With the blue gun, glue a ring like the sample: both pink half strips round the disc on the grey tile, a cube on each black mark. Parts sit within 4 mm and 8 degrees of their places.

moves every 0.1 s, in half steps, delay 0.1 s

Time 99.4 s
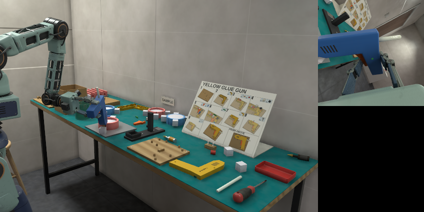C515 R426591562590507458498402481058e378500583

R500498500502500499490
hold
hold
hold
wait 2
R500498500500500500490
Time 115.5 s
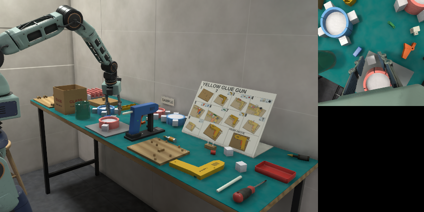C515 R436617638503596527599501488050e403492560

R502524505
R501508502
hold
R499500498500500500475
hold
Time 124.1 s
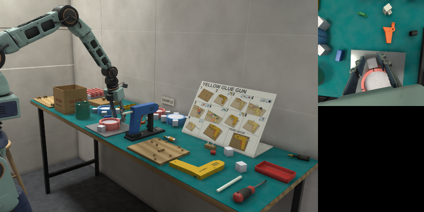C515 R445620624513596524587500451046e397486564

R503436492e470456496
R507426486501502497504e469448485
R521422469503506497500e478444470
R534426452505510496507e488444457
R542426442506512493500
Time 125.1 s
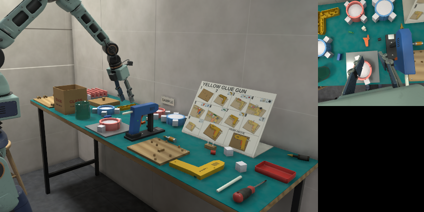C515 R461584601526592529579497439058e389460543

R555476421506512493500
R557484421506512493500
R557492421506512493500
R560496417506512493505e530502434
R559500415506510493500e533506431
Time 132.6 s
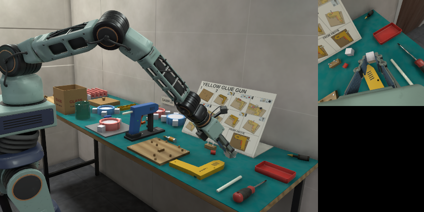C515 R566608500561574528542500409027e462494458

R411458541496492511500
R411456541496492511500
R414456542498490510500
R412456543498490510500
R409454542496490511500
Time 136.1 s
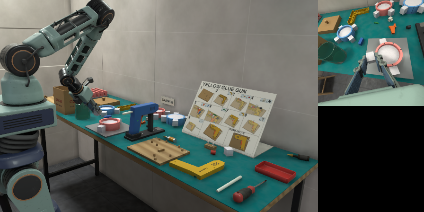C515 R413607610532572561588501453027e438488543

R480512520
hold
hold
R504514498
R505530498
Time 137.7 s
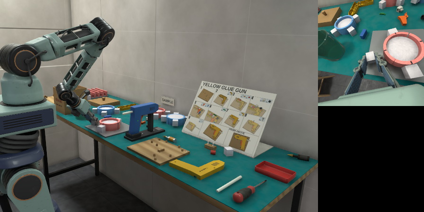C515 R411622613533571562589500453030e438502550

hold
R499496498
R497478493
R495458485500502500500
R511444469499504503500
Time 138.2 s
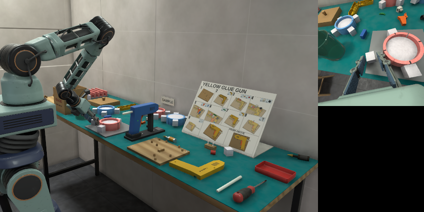C515 R411618612533571562588500453043e438498548

R533440455497508503500
R553442446493512505500
R568448442492514506503
R574450439490514507500
R574452439490514507504
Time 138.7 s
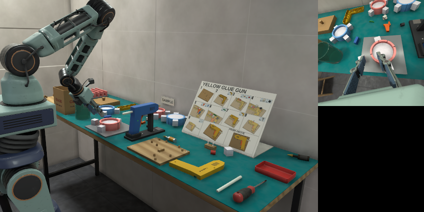C515 R423603598535576555584501445046e442476529

R574450439490514507500
R576450439492516508500
R573450438492516508500
R572452440490514507500
R572452440490514507500
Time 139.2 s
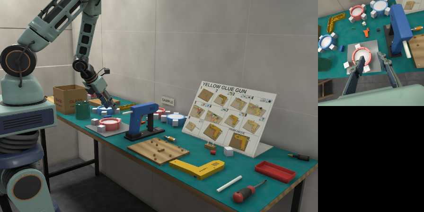C515 R443589581536582544575502434048e432455505

R573450442492514506503
R568456446491514504500
R563462450493514503500
R567466453495512502500e460480485
R580472448495514502500e492492473
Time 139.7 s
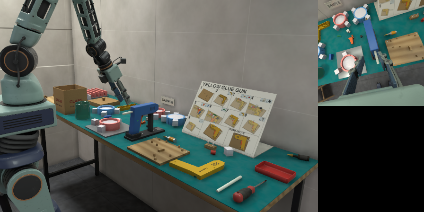C515 R462577566536587533566500425051e415443497

R590482447495516502503e519504468
R595494448496516500500e536512471
R595506452498514496500
R595518458500514496500
R593528464501514493500
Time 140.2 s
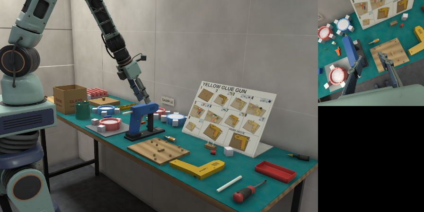C515 R487576552540588525555499417054e425447491

R593536468502514490500
R591540473503512492503
R593546473503512492500
R594548470502514490503
R594544474504514489500
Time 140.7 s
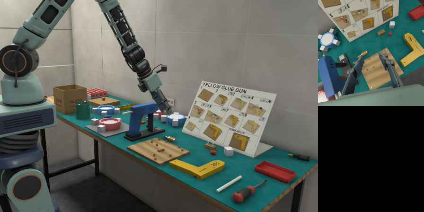C515 R513587543549585522544498410057e442459492

R593542477504512489500
R594546474504512489500
R593546477506512489500
R593546477506512489503
R592546475504512489500
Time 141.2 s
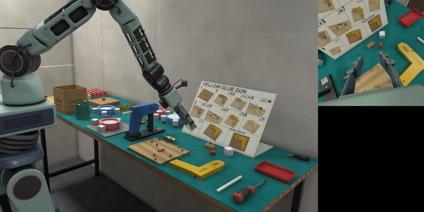C515 R539600536558579518532498405059e459478485

R592546475504512489500
R593546477504512489500
R589544479504510489500
R578538483504510489500
R562530486503508492500
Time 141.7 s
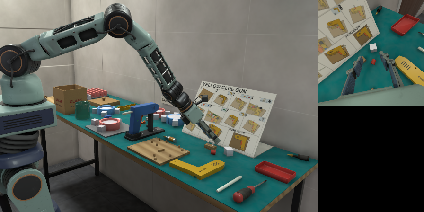C515 R565612529567573514521499402060e468499484

R539518494502504495500
R515506500
hold
hold
hold
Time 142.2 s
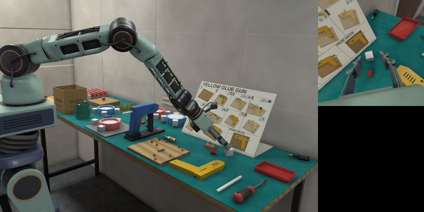C515 R572615527569571513518500402060e470504484

hold
R506518508500496500492
R515534515500494500490
R522538515500494500500
R523530512
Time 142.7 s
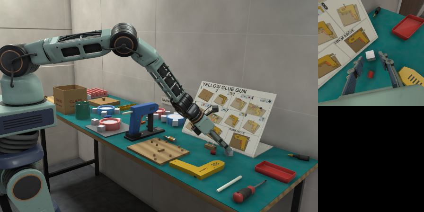C515 R575621529569571515521500402050e471511486

R513516505
hold
R500498500
R500500500500500500476
hold
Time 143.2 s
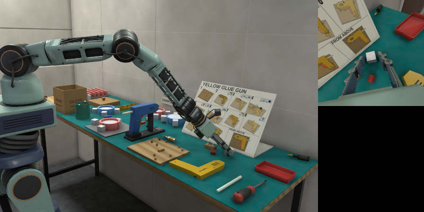C515 R576623530569571515522500402050e472513488

hold
hold
hold
hold
hold
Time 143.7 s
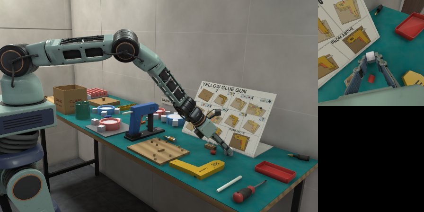C515 R576623530569571515522500402027e472513488

hold
R496478500
R489454500
R477432508499504498500
R463426516500508500500e477420512
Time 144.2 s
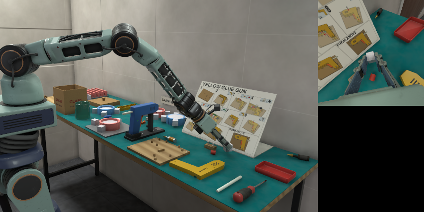C515 R574614531569571515521500402027e470505487

R452420525500510500500e470412522
R445418528500510500500
R442418532501512502500
R442420532501512502500
R437424536500512500500
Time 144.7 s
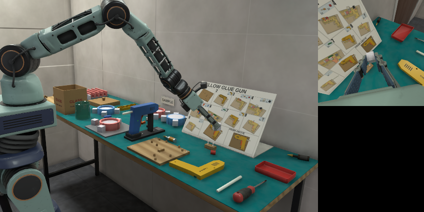C515 R559592538570571508511500401027e460482493

R433428536500514500500
R427438538499514503500
R423446544499514503500
R420458546500514500500
R414468548500514500500
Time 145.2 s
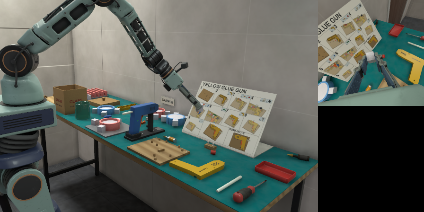C515 R538576549571571499499500400027e447466501

R410478548500514500500
R409486551500516500500
R407494552501516502500
R411500550499514503500e481498537
R407500552498514501500e483504540
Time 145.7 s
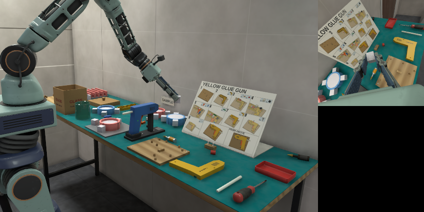C515 R513572562570571490486500401027e439462511

R407502552500514500500e482506545
R409502551500512500500
R412500549500512500500
R409500551501514502500
R409502551501514502500
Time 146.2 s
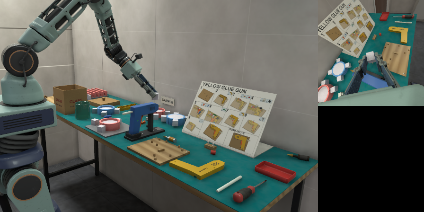C515 R488572576568571481473500404027e433464524

R411504550500514500500
R410508548500514500500
R412520547500514500500
R419534544500514500500e485546561
R430556539500512500500e490558563
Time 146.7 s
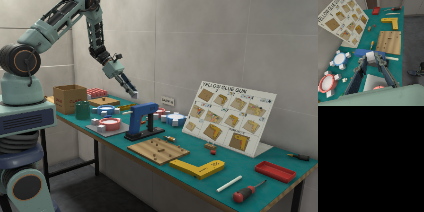C515 R463577589565571472461500408027e427472540

R444576531500512500500
R459590522501510502500
R477590512501508502500
R491574504
R498556501502502499500
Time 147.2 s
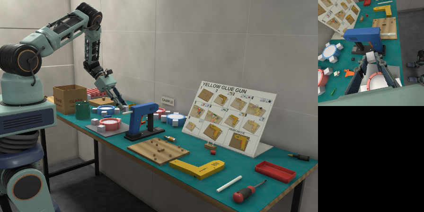C515 R453599594562571466452499412027e425490554

R500528500
hold
hold
R500500500
hold
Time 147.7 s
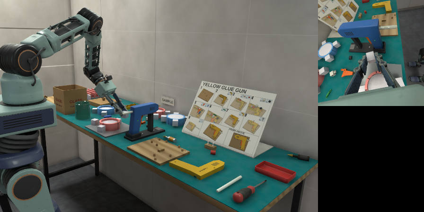C515 R453602594562571466452500412027e425493555

R500512500
R498534501
R496558500
R496574500
R495574498
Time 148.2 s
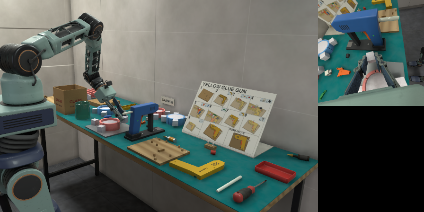C515 R452614594562571466452500412027e425501559

R497558499
R500536500
hold
hold
hold
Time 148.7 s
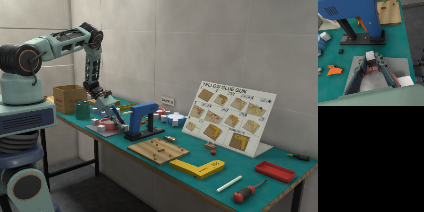C515 R452622594562571466452500412027e424507561

R500500500500500500500
hold
hold
hold
R500500500500500500516
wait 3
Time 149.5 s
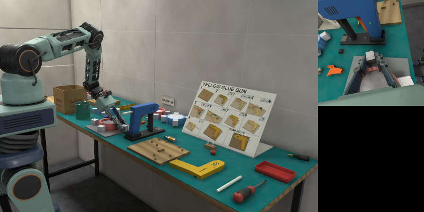C515 R452622594562571466452500412039e424507561

hold
hold
R496492502
R490476507
R488458507497502499507
R495448502491506495500
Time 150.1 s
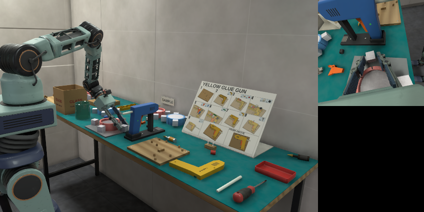C515 R451618595562570466452500412043e423504561

R507450495484510489515
R519460489478514485500
R526470484477516482514
R529472481476518480500
R527470482474518481513
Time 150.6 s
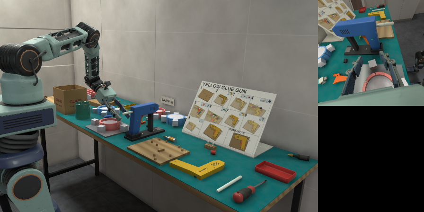C515 R455607592565555447441492419070e418511565

R528472484475516483500
R524474485479514483509
R519480489483510486500e475542513
R512486493489506490500e480526509
R505494498496502495500e493510503
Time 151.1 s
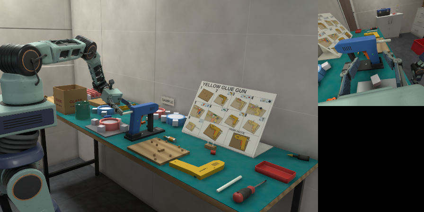C515 R461600588563534430429486430084e413523568

Re498502501
R500500500
hold
hold
R508512492
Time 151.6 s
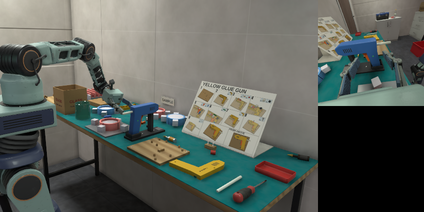C515 R461600588563533429429486431084e413523568

R516526482500500500496
R526540469
R530544465500498500495
R530538465
R529532466
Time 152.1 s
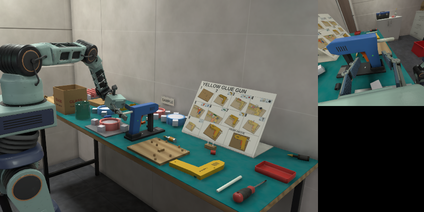C515 R467609581563532430430486430078e418526567

R527522471
R521514478
R510506489
R503502497500500500497
hold
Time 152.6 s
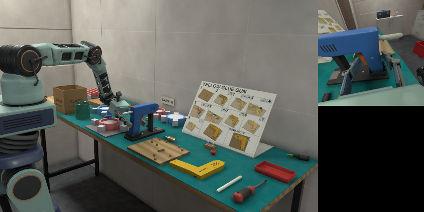C515 R473613575563532430430486430078e421526565

R499500498500500500476
hold
R500500500
hold
hold
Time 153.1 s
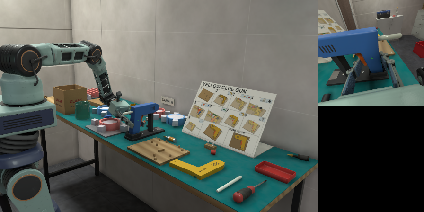C515 R472613575563532430430486430058e421526565

hold
R500476500502500499493
R498452501500500500504
R495444504493494499500
R491452508486484497500
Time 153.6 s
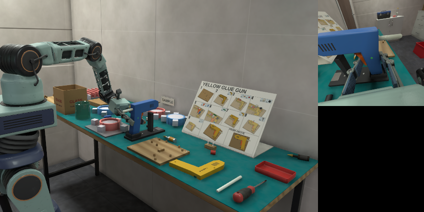C515 R472607575564532430430485430057e421519565

R486466513481478495500
R484478514478476494500
R481486512476474495500
R481486512474472496500
R482486514476472495500
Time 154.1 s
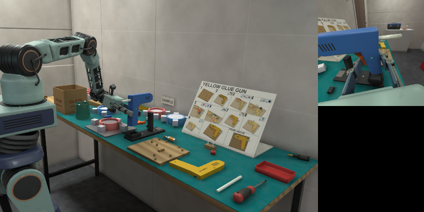C515 R468599579580517442447472420057e412516568

R482486514479474496500
R482486514477474497500
R482486514477474497500
R482488514478474494500
R482486514478474494500e450492511
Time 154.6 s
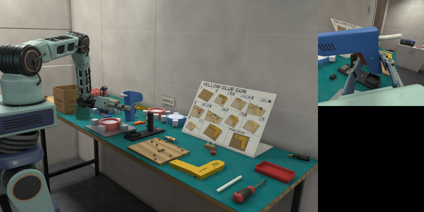C515 R464596583593503463468454417057e404515570

R481486512477474497500e449486509
R480486513477474497500e463488505
R481488512477474497500e469488503
R482488514479474496500e470488502
R482486514479474496500e478488501
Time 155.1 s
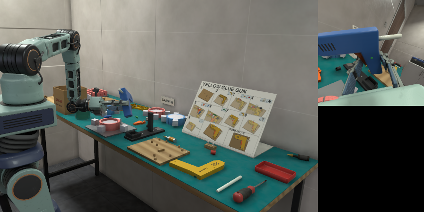C515 R459593586599494489487437424057e393511572

R481488512477472497500e476484500
R481488512477474497500e476486500
R482488514478474494500
R482488514478474494500
R481488512477474497500
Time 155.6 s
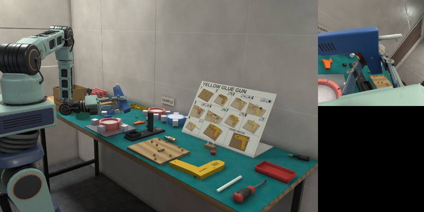C515 R454589590598491517503421439057e387508572

R481486512477474497500
R481488512477474497500
R481490512479474496500
R480488513479474496500
R480488513477474497500
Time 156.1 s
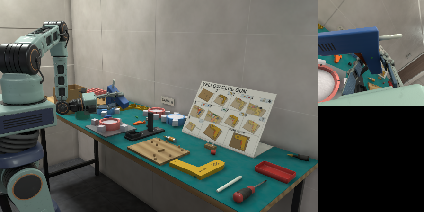C515 R449586594590495544514409461057e382501570

R481488512477474497500
R483488512479474496500
R483488512481476497500
R485490511484480498500
R490492507487486499500
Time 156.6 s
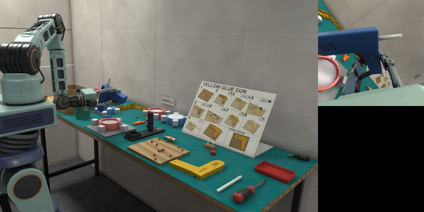C515 R444583598576504565518403485057e379494568

R495496502493492499500
hold
R500500500
hold
R504500498
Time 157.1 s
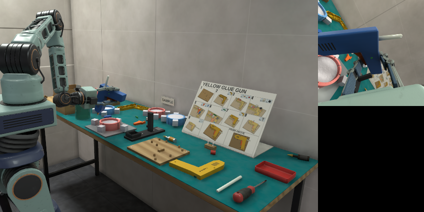C515 R442583598572507569518402491057e379493567

R516506497496498502500
R529514496494496501500
R517526499496496500500
R498536505498498501500
R489532505
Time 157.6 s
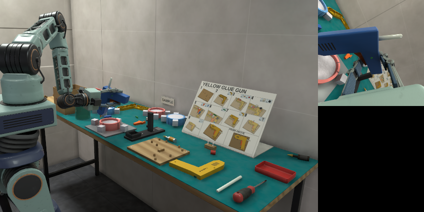C515 R446587598571509570518402494057e382498569

R491524504
R495512502
hold
hold
R500500500500500500490
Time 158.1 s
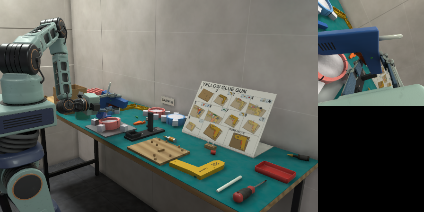C515 R445592599571509570518402494056e381501570

hold
hold
hold
hold
hold
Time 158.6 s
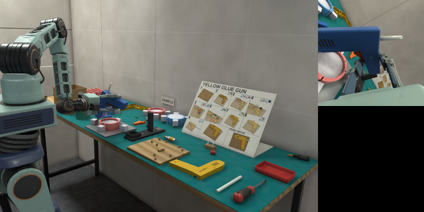C515 R445592599571509570518402494053e381501570

R503478497500500500509
R508458494
R527452486e508456483
R548462475500500500504e521472489
R569480463e540496498
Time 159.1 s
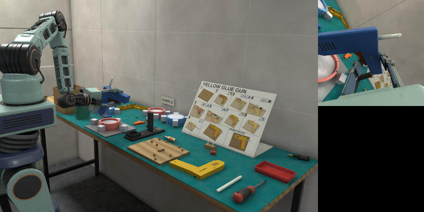C515 R450583596571510570518402495057e384493567

R583494455e558516503
R588502453e561526504
R587504453e562528501
R577506457e559526500
R565510463e550528500
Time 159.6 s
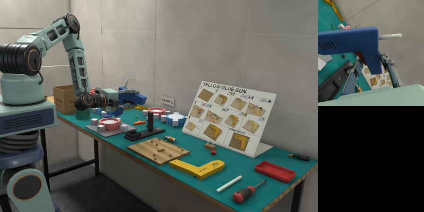C515 R473584584570509571518402495056e400499568

R535524480
R504534498
R488534507
R489524505
R496512500
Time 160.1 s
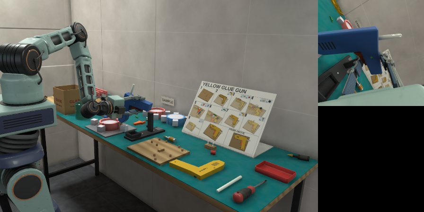C515 R476591582571509570517402495056e404508569

R500504500501500502500
hold
R498498501501500502490
hold
hold
